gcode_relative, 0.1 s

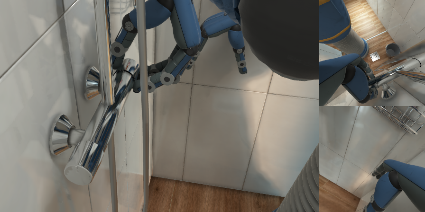R 508 -288 800, 0 0 -100, 100 0 0, 154, tips 26 -17 196, 37 167 198, 7 168 200, -22 169 194. L 681 196 1049, 65 16 -75, 76 0 65, 37, tips 27 -44 197, 37 -107 199, 7 -107 199, -22 -104 194. Camera 528 783 1426, 12 -78 -61, -98 -18 3

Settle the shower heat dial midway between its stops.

T1 G91 G1 X0.0 Y-0.1 Z0.0
T2 G91 G1 X-1.3 Y0.4 Z-0.8 A0.1 B-4.1 C0.0 S22.0
